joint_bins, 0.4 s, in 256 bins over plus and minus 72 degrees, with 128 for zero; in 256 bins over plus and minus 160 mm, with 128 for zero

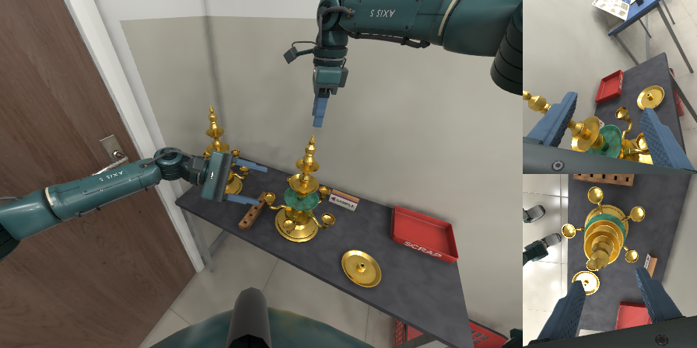R joints 120 15 -124 52 -52 90 129, 590 -169 443, -1 0 -100, 98 -20 -1, 56. L joints 67 40 -79 93 -33 47 -134, 454 -10 334, -14 -96 -24, -57 27 -77, 70. Torso joints 445. Base. Camera 114 -4 662, 76 -3 -65, -4 -100 0

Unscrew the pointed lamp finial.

128 129 127 131 127 126 130 108 128 128 128 128 128 128 128 162 128 128 128 128
